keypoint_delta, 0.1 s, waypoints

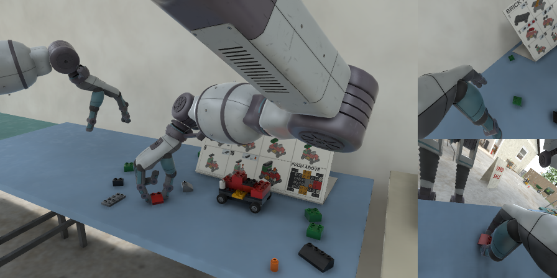R -153 425 796, 0 100 1, -94 0 -33, 13, tips 22 34 153, 24 80 155, 9 54 89. L -344 283 1049, -1 100 0, -64 -1 -77, 119, tips 21 14 152, 30 -130 154, 6 -130 154. Base. Camera 447, 0 31 95, 100 1 0

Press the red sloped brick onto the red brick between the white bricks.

R500499500487501495511501504t502519495i503481495m500500497 L500500499501501500499500502t500500500 B501500500
